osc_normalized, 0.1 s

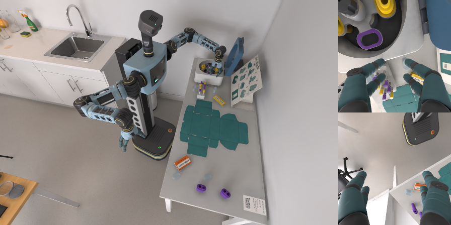R 218 -471 272, 0 0 -100, 34 94 0, 112, tips 19 -66 131, 19 66 131, -19 66 131, -19 -66 131. L 408 461 151, 0 0 -100, 100 -6 0, 40, tips 19 28 131, 19 -28 131, -19 -28 131, -19 28 131. Base. Camera 612 -759 1094, -30 54 -79, 88 47 -1

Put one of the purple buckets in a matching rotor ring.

[0.000, 0.000, 0.000, 0.000, 0.000, 0.000, -1.00, 0.000, 0.000, 0.000, 0.000, 0.000, 0.000, 0.000, 0.000, 0.000, 0.000, 0.000, 0.000, 0.004, -0.077, -0.024, 0.002, 0.001, -0.094, 0.28, 0.000, 0.000, 0.000, 0.000, 0.000, 0.000, 0.000, 0.000, 0.000, 0.000, 0.000, 0.000, 0.000, 0.000, 0.000]
